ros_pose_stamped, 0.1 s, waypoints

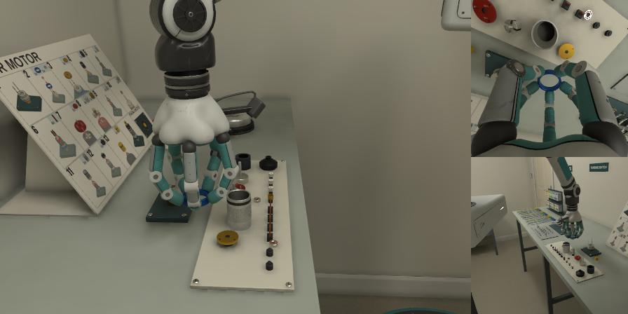R 455 443 932, 0 0 -100, 13 99 0, 36, tips 0 -26 146, 25 -8 146, 15 21 146, -15 21 146, -25 -9 146. Camera 161 889 1212, 42 -82 -39, -90 -44 -3
pose: {position: {x: 0.4549, y: 0.4431, z: 0.9324}, orientation: {x: -0.068, y: -0.998, z: -0.001, w: 0.001}}
gripper: {position: 0.0363}
thumb: {thumb_x: 0.0000, thumb_y: -0.0264, thumb_z: 0.1460}
index: {index_x: 0.0247, index_y: -0.0082, index_z: 0.1459}
middle: {middle_x: 0.0153, middle_y: 0.0208, middle_z: 0.1458}
ring: {ring_x: -0.0153, ring_y: 0.0213, ring_z: 0.1460}
little: {little_x: -0.0251, little_y: -0.0086, little_z: 0.1462}

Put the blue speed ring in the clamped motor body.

pose: {position: {x: 0.5328, y: 0.3867, z: 0.9574}, orientation: {x: -0.067, y: -0.998, z: 0.001, w: 0.000}}
gripper: {position: 0.0217}
thumb: {thumb_x: 0.0000, thumb_y: -0.0199, thumb_z: 0.1435}
index: {index_x: 0.0154, index_y: -0.0049, index_z: 0.1417}
middle: {middle_x: 0.0095, middle_y: 0.0128, middle_z: 0.1418}
ring: {ring_x: -0.0095, ring_y: 0.0126, ring_z: 0.1419}
little: {little_x: -0.0141, little_y: -0.0046, little_z: 0.1415}
